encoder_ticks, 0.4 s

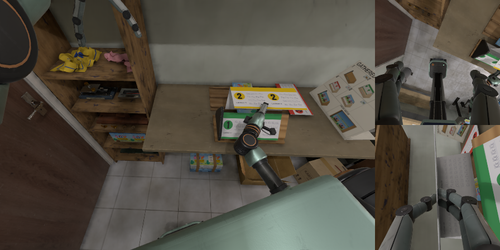R joints -16 21 114 114 60 83, 481 -501 278, 62 -78 0, 0 0 -100, 0, tips 0 -7 143, 12 6 144, -12 6 145. L joints 114 -18 2 8 -115 110, 621 40 589, 0 0 -100, 0 -100 0, 126, tips 0 75 145, 12 -74 147, -12 -74 147. Torso joints 857. Base. Camera 125 -24 771, 58 -19 -79, -31 -95 0
1867,2290,3344,3345,2732,2989,0,0,-7,143,12,6,144,-12,6,145,3348,1843,2068,2139,741,3300,126,0,75,145,12,-74,147,-12,-74,147,857,0,0,2048

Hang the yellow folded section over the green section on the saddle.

1823,2206,3242,3176,2674,3148,0,0,19,127,12,-17,130,-12,-15,133,3350,1843,2065,2140,743,3300,126,0,75,145,12,-74,147,-12,-74,147,857,0,0,2048
